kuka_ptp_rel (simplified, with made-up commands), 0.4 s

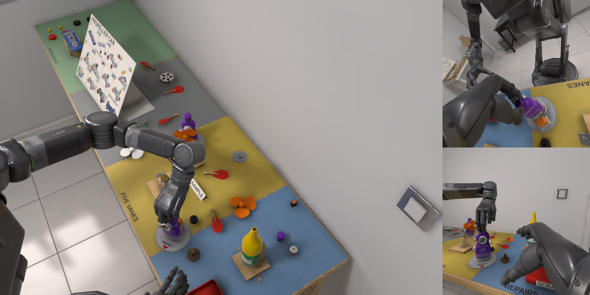R joints 31 46 -58 114 -143 6 -133, 424 -6 132, 13 81 -57, 77 28 57, 96, tips 15 -12 123, 21 106 124, 4 106 125, -13 107 122, -28 104 102. L joints 70 40 -64 78 110 -101 -90, 446 199 147, -2 0 -100, 64 77 -1, 11, tips 16 -31 124, 25 -57 126, 6 -57 125, -10 -43 56, -22 -42 51. Torso joints 315. Base. Camera 546 -400 1168, 7 64 -77, 99 -10 0

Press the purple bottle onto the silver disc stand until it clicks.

R: PTP_REL {A1 0.01, A2 -0.02, A3 -0.05, A4 -0.07, A5 0.00, A6 -0.05, A7 -0.01}
L: PTP_REL {A1 0.22, A2 -0.13, A3 0.17, A4 -0.07, A5 0.09, A6 -0.27, A7 0.24}
L: GRIP(0.0)
L: SET_thumb({thumb_x -1.0, thumb_y 7.6, thumb_z 3.1})
L: SET_index({index_x -0.2, index_y -2.0, index_z 1.1})
L: SET_middle({middle_x 0.4, middle_y -1.2, middle_z 0.0})
